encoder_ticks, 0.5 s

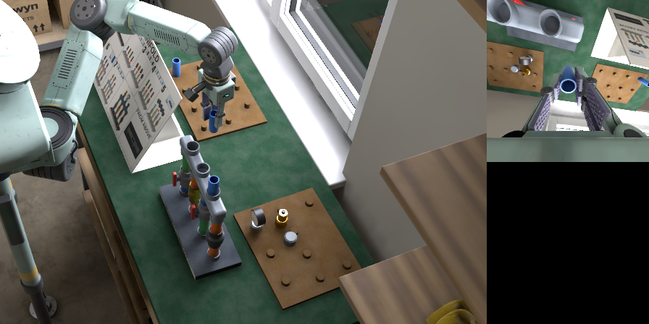R joints -57 117 67 107 59 102 110, 638 -32 1050, 3 1 -100, -20 98 1, 24. Torso joints 612. Base. Camera 121 -1113 2431, 30 53 -79, 91 -40 8
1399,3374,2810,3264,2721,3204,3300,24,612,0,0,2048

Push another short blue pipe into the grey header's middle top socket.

1533,3406,2736,3270,2642,3244,3234,0,612,0,0,2048
